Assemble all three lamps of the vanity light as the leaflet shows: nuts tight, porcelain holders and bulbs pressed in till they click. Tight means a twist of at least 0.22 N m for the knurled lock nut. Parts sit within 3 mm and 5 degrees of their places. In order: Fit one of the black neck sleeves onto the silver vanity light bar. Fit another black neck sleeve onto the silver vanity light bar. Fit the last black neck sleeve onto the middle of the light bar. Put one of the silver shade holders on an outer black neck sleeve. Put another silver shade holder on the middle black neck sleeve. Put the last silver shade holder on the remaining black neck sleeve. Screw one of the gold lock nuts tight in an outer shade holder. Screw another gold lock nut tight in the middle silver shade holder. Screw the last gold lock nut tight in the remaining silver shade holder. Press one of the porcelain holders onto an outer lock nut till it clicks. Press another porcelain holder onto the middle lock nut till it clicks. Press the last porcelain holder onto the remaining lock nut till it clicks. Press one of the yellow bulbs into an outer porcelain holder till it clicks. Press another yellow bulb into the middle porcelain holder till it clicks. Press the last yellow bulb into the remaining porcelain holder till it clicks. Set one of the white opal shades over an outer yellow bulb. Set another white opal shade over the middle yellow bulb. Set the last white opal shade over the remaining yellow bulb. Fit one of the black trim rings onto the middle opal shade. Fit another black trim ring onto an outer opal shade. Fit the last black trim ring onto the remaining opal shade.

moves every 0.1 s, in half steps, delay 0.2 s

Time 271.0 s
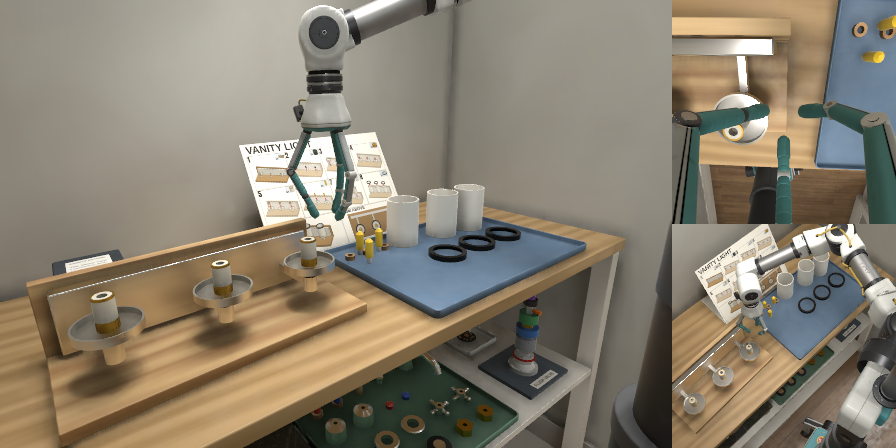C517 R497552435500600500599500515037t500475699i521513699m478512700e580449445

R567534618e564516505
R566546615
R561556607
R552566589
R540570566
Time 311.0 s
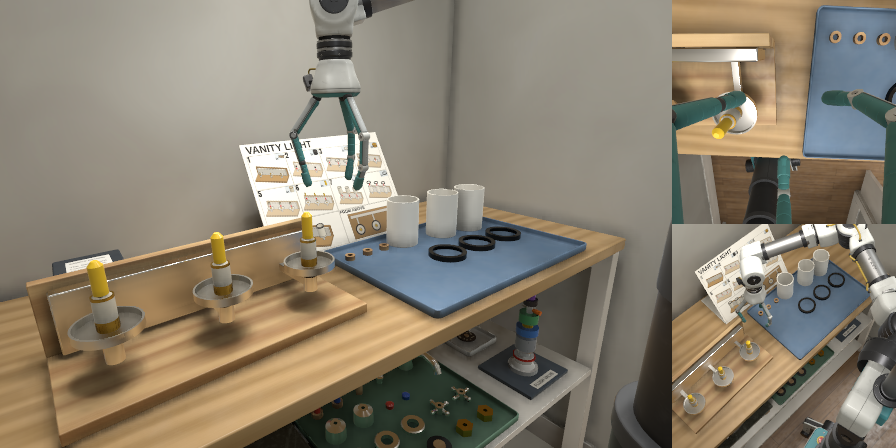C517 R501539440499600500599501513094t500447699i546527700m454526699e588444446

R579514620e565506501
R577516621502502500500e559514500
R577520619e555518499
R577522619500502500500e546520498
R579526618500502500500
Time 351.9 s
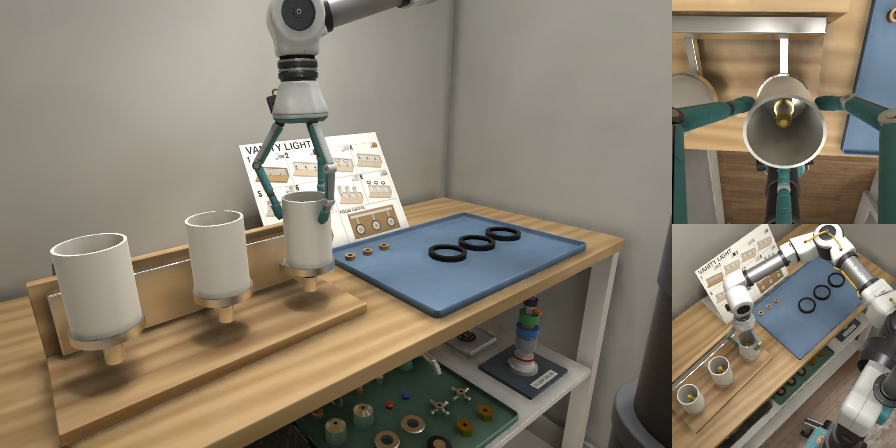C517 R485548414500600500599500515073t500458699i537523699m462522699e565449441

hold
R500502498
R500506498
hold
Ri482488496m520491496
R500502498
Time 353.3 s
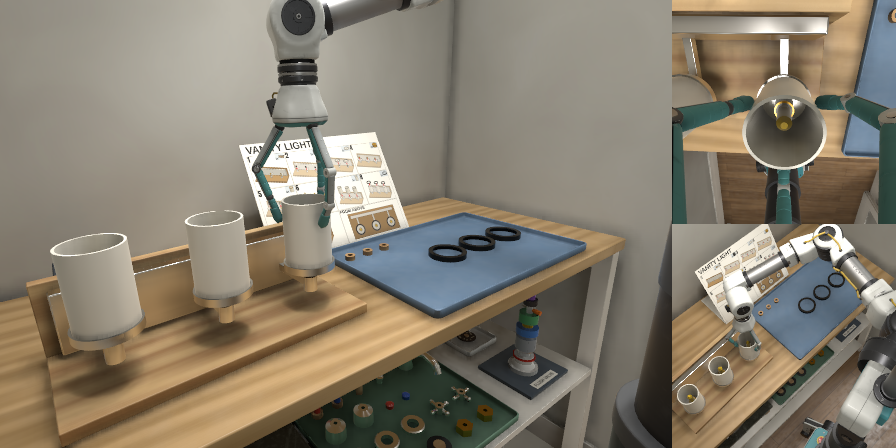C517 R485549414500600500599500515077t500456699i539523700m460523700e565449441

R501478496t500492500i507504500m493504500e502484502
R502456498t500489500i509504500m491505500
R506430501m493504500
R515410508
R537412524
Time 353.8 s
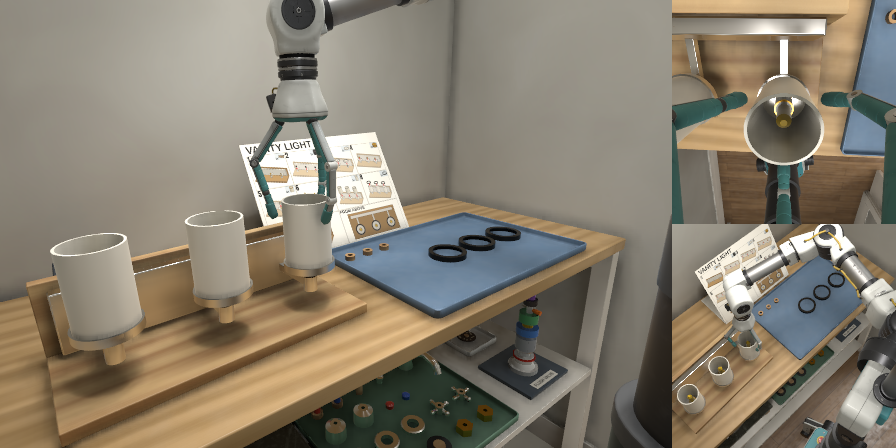C517 R485544414500600500599500515098t500445699i547528699m451528699e566446441

R558428545
R584458563
R601486578
R612512584e625506517
R614528586
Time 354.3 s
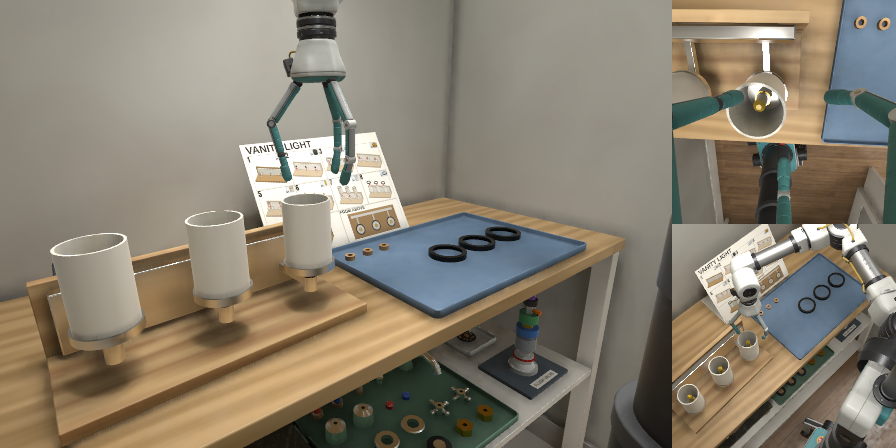C517 R496532423500600500599500515099t500444699i548528699m451528700e580441445

R612542586
R610550585
R607558583
R605562582
R605566580
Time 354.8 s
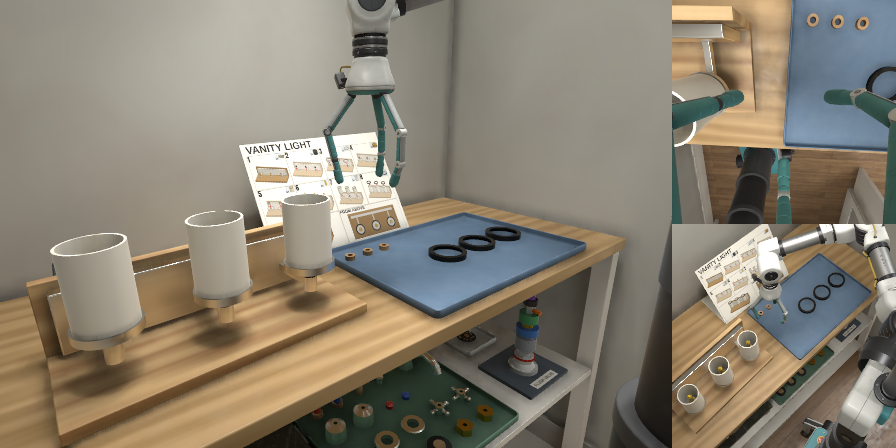C517 R517540440500600500599500515099t500444699i548528699m451528700e603445446

R605570580e587526485
R602572578e577520485
R602576578
R598578577
R598582575
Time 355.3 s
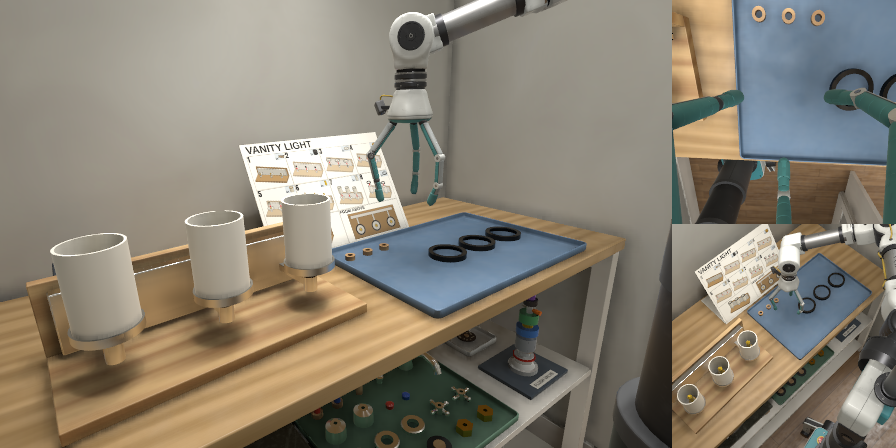C517 R537554456500600500599500515099t500444699i548528699m451528700e619449444

R595586571
R591588568
R579586560
R565582548
R544570531
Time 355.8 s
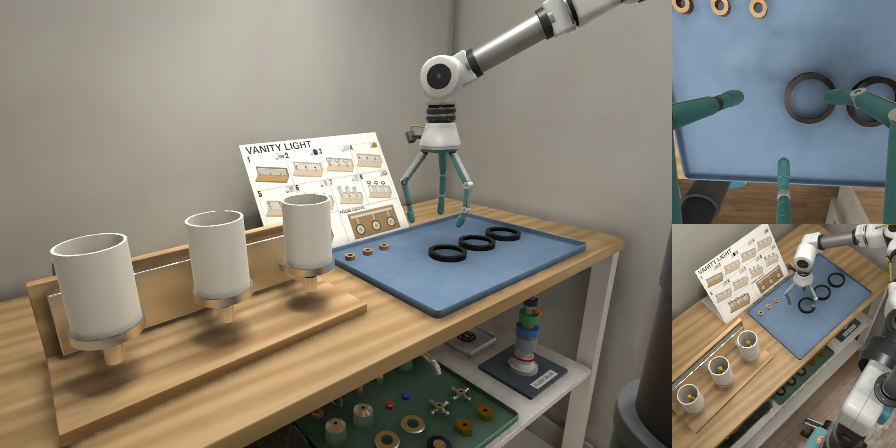C517 R555571470500600499599500515099t500444699i548528699m451528700e627455441

R525556516
R509536505
hold
hold
R502498498
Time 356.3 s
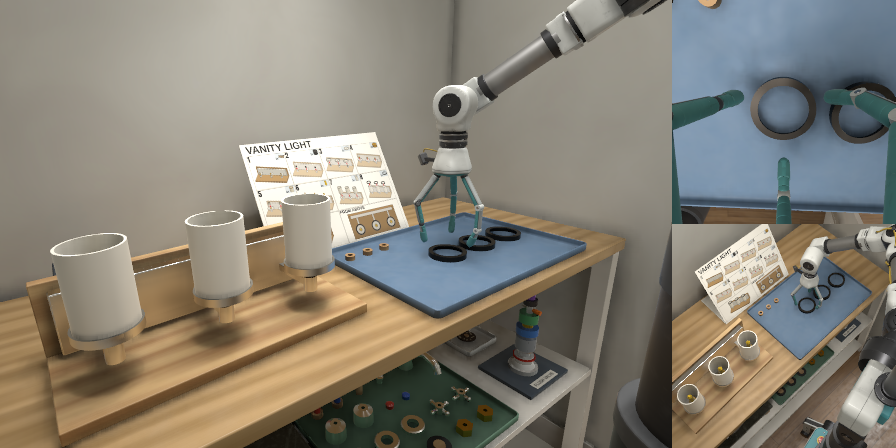C517 R561582475500600500599500515099t500444699i548528699m451528700e626459441

hold
hold
R499514496
R499532494
R499546494e476518504
R499546494
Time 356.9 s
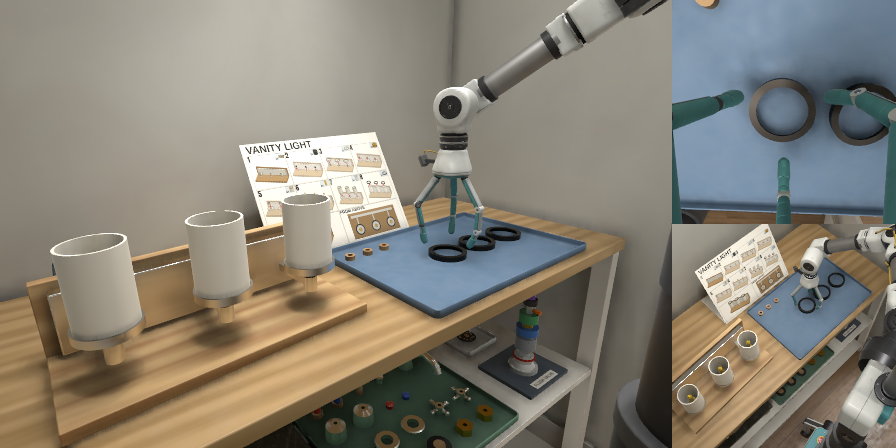C517 R561583475500600500599500515099t500444699i548528699m451528700e626460441

R499532496
hold
hold
hold
hold
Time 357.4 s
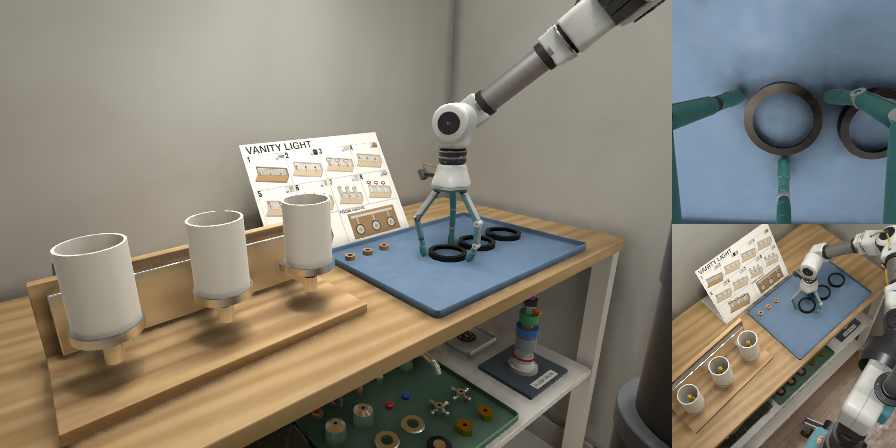C517 R561591475500600500599500515099t500444699i548528699m451528700e623462442

Rt500504500i497498500m503499500
Rt500506500i495497500m504498500
hold
Rt500505500i495497500m504497500
Rt500505500i495497500m504497500
Rt500505500m504497500
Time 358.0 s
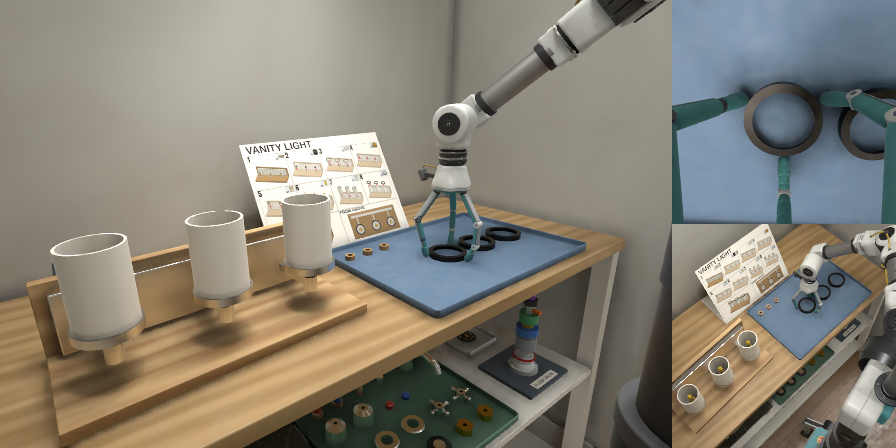C517 R561591475500600500599500515089t500450699i543525699m455526699e623462442

Rt500505500i496498500m504498500
Rt500502500i498499500m502499500
Rt500506500i492495500m508496500
Rt500510499i487491498m514492498
R499494496t500512499i485490498m516491498
R499476496i485491498
R497452494
R485418486m514491498
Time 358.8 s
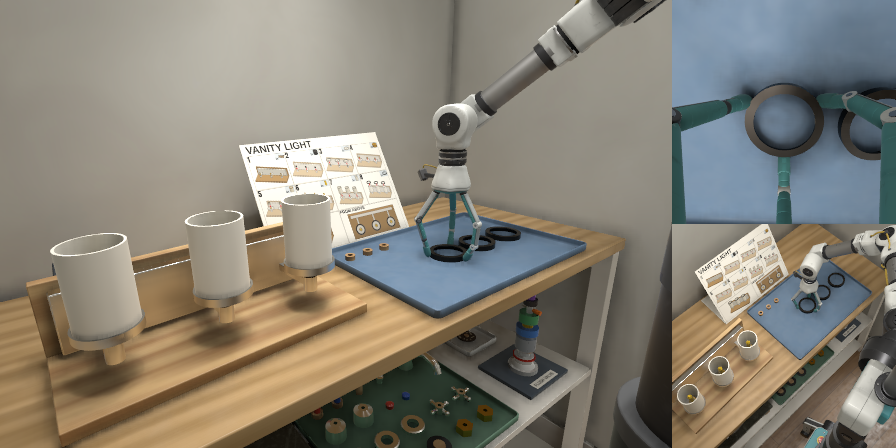C517 R561590475500600500599500515081t500454699i540523699m458524699e623462442

R473392474
R453378459
R436376444
R422382434e487466506
R412390426e471468511
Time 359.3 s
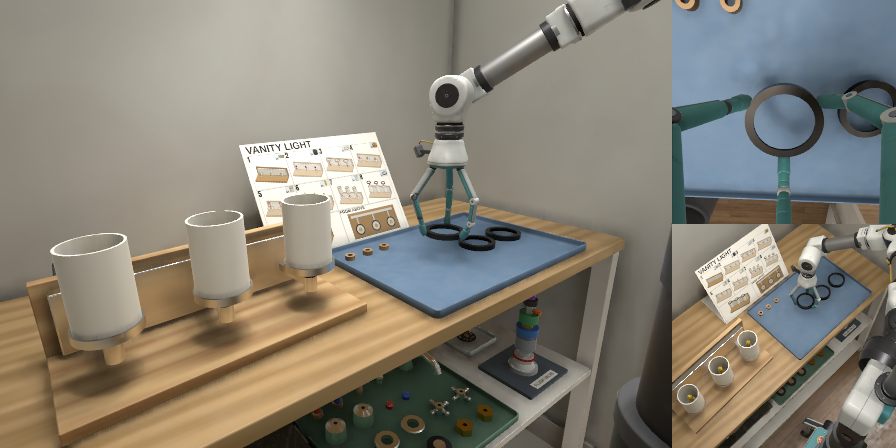C517 R555572470499600500599500515081t500454699i540523699m458524699e627455441

R403400421e454468516
R400408415
R396416412
R394418411
R391424409
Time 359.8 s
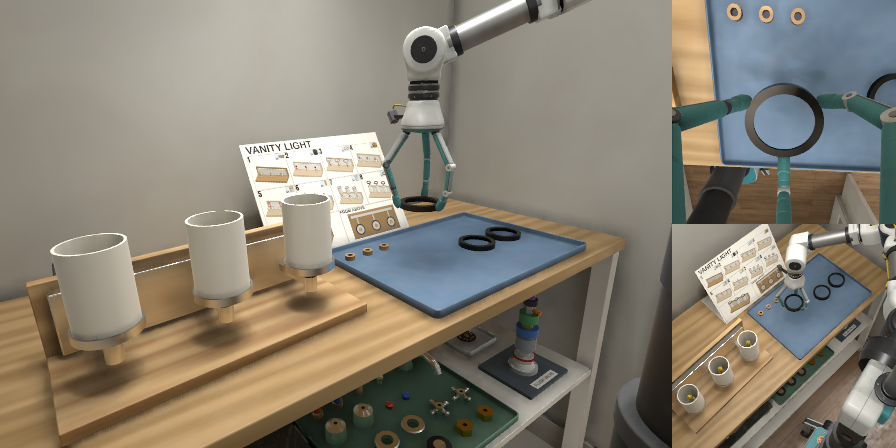C517 R537553456500600501599500515081t500454699i540523699m458524699e619449444

R389430407e409476513
R387434406e396472510
R387438406
R386442404498498500500
R386444404
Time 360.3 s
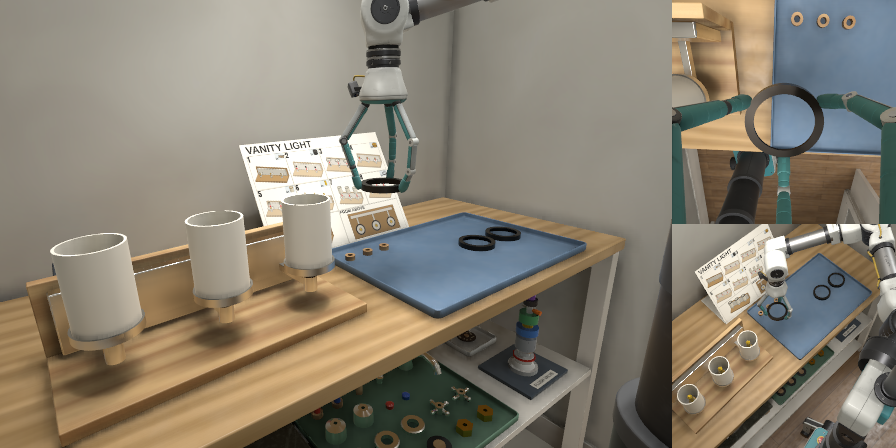C517 R515540439500600500599500515081t500454699i540523699m458524699e600444446

R384448402
R382450402
R382454400e374478475
R382458400
R382460400
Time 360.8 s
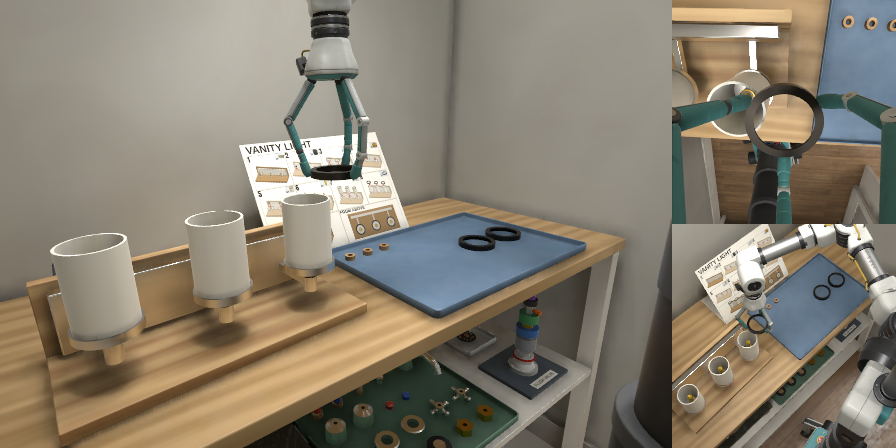C517 R493530421500600500599500516081t500454699i540523699m458524699e576440444

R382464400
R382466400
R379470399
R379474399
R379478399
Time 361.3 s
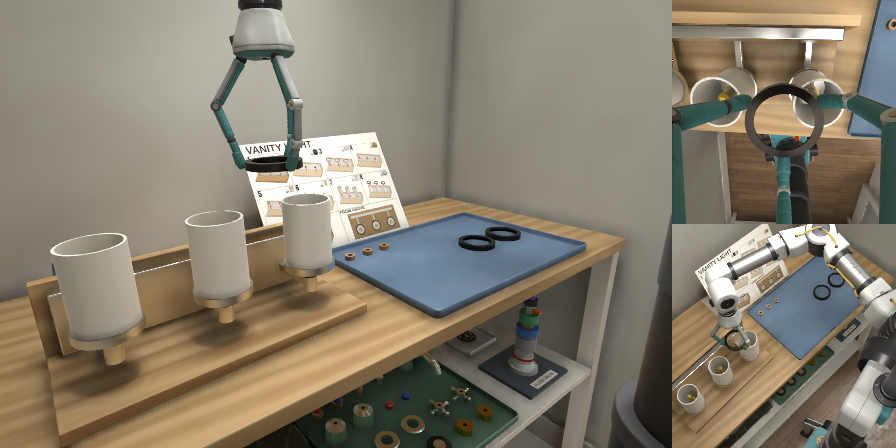C517 R469524402500600499599500515081t500454699i540523699m458524699e551437434

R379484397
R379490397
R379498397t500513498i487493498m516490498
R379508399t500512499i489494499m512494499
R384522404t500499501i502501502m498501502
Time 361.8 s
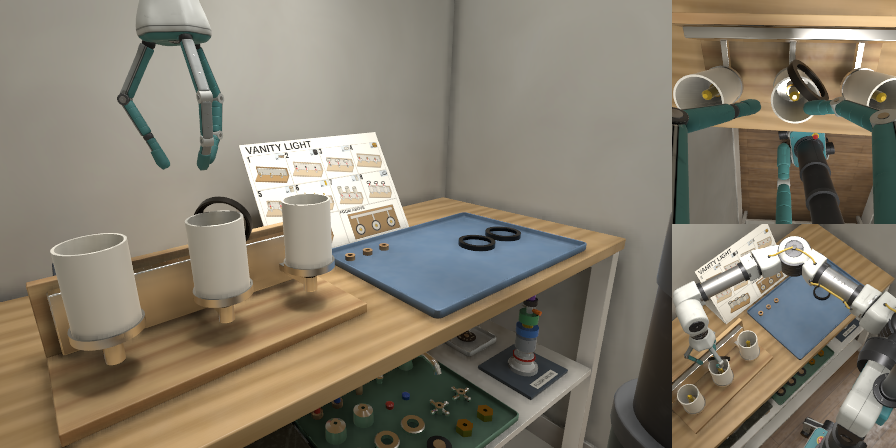C517 R446521383501600499599499516050t500466698i525514697m472515697e527438417

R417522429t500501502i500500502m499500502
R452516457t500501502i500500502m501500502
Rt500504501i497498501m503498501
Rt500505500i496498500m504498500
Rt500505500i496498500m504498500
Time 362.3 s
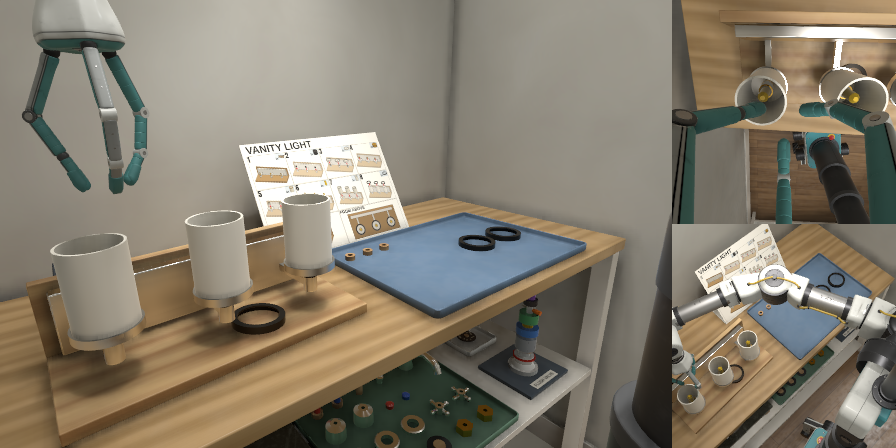C517 R430524371501600499599499515039t500472700i521512699m477513699e514443401

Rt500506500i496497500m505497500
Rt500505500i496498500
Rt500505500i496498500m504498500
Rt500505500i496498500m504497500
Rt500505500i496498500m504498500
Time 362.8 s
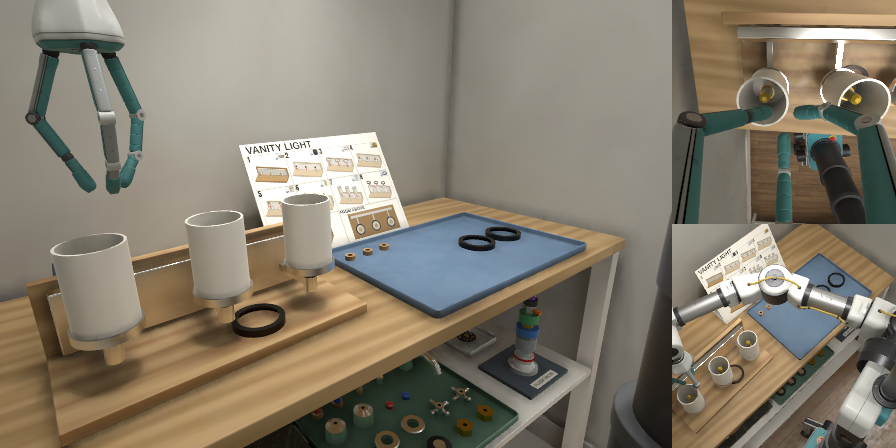C517 R430524371500600499599500516026t500480700i515509699m483510700e514443401

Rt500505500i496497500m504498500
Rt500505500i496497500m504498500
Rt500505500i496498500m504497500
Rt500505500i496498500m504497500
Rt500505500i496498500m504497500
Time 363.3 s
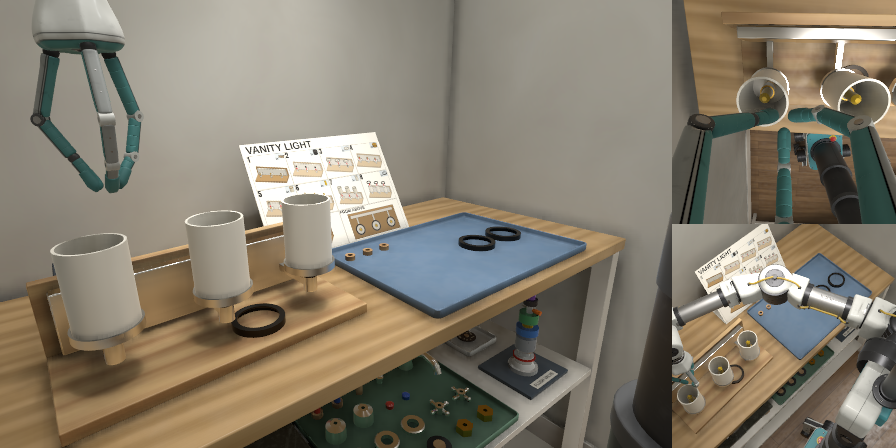C517 R430524371500600499599500516011t500488700i509505699m489506700e514443401

Rt500505500i496498500m505498500
R501496496500498500500t500496500i504502500m498502500
R502490498500490500500t500489500i510506500m491505500
R504484497500478500500t500483500i515508500m486508500
R508480499500466500500t500482500i516509500m484509500
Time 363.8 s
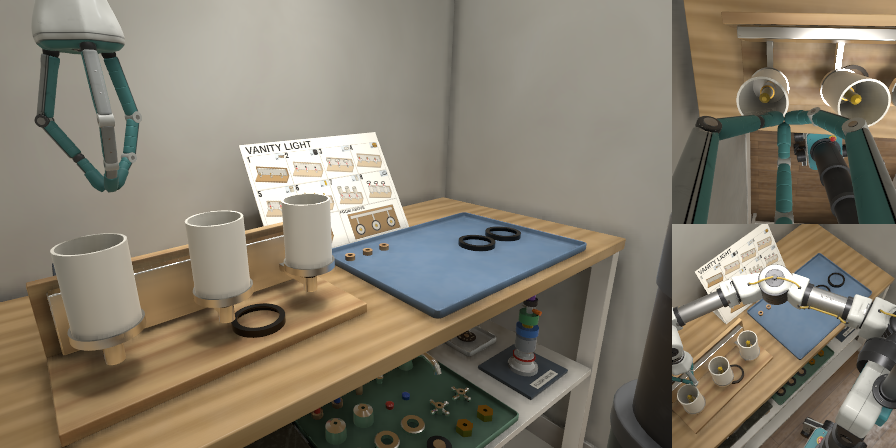C517 R430524371500600499599500517010t500488700i510506699m490506700e514442401

R512480498500456500500t500483500i516509500m485509500
R516482499500452500500t500483500i515509500m485509500
R518484501500450500500t500483500i515509500m485509500
R523488502500450500500t500483500i515509500m484509500
R525490504500448500500t500483500i516509500m484509500
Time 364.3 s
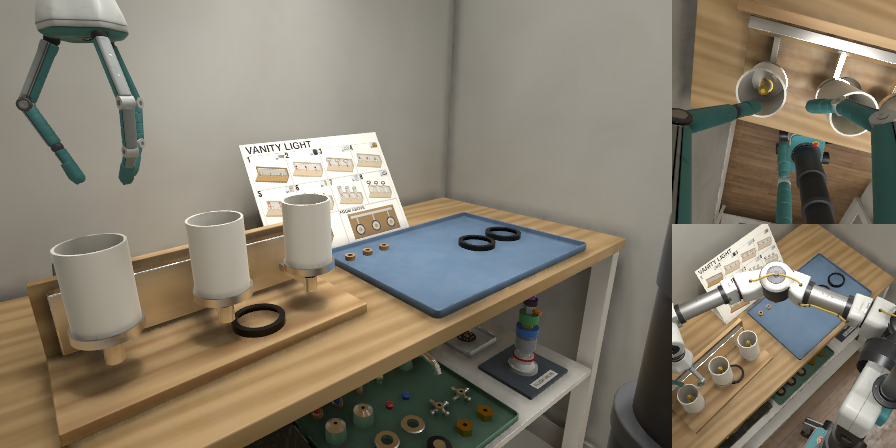C517 R432521372500600499591500542066t500460700i534520700m466520700e516441403

R529492503500448500500t500483500i516509500m484509500
R529492503500448500500t500483500i516509500m484509500
R531494505500450500500t500486500i513507500m487508500
R533496503500450500500
R535498504500450500500
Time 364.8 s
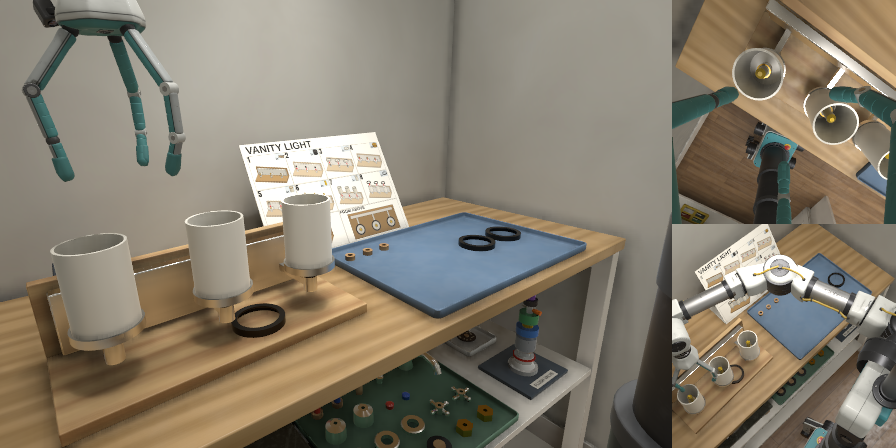C517 R438520373500600499571501570122t500432700i558534700m441534700e520440408

R535498504500448500500
R535500504500448500500
R537502504500448500500
R537504504502448500500
R539506505502448500500
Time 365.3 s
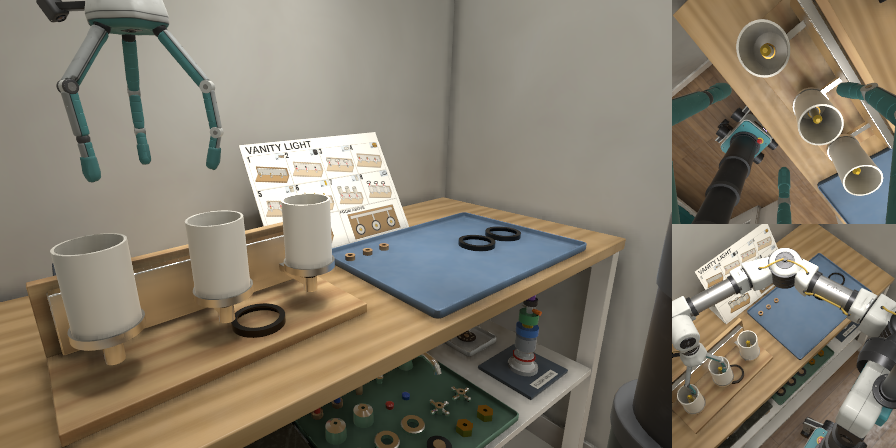C517 R444520374500600499543501590129t500429700i562535700m438536700e524440414

R539508505500448500500
R539508505500450498500
R539510505500450498500
R539512505500448498500
R539514505500448500500
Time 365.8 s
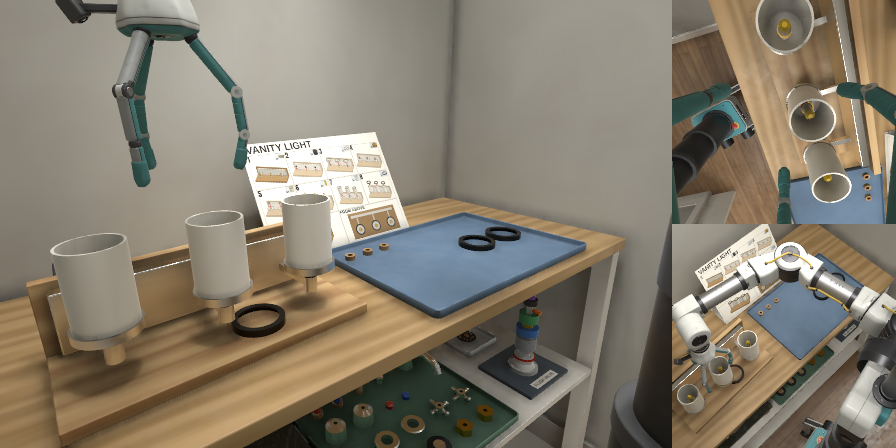C517 R452521376500600499510501599129t500429700i562535700m438536700e529440419

R539516505500448500500
R539518505500448500500
R539520503500448500500
R537522504500448500500
R537524504500450500500
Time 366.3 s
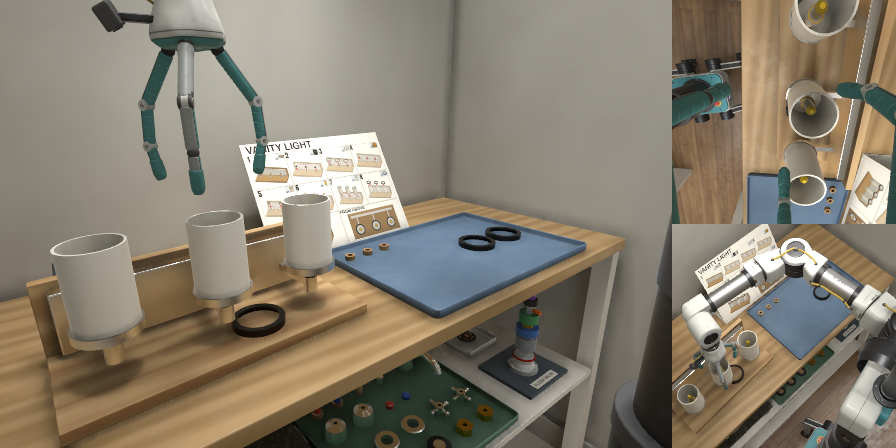C517 R459525378500600499476501597129t500429700i562535700m438536700e535442424

R538526506500450500500
R538528506500450500500
R537530504500448500500
R537534504500448500500e524514520
R535538504500448500500
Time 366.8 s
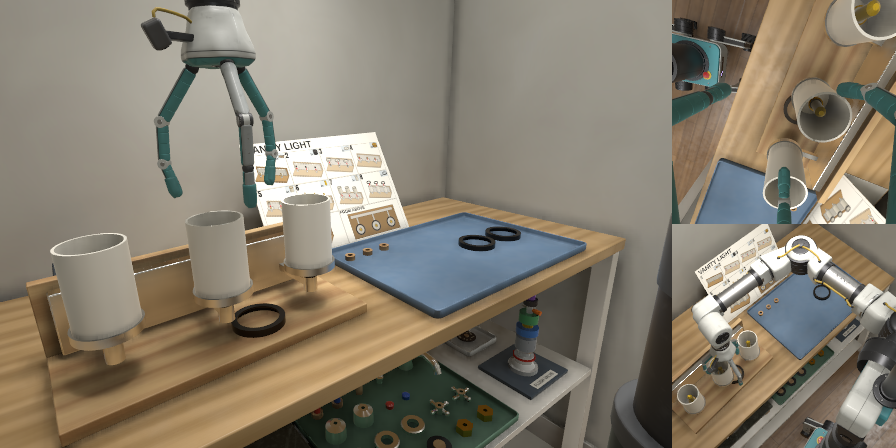C517 R466530379500600499445501583129t500429700i562535700m438536700e540445428

R535542504500450500500
R533544504500450500500
R531548503500450500500
R529552503500448500500
R529558501502448500500
